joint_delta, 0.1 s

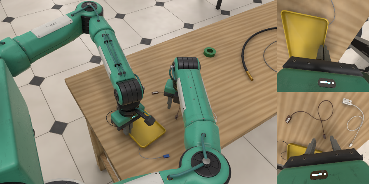R joints 92 8 -96 74 -87 85 -159, 644 40 51, 0 0 -100, 71 -71 0, 50. L joints 91 26 -99 119 90 -82 18, 435 38 25, -5 -1 -100, -96 -26 5, 2. Torso joints 570. Camera 259 -420 789, 29 60 -75, 91 -42 1

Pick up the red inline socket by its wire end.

L500500501501501500501498
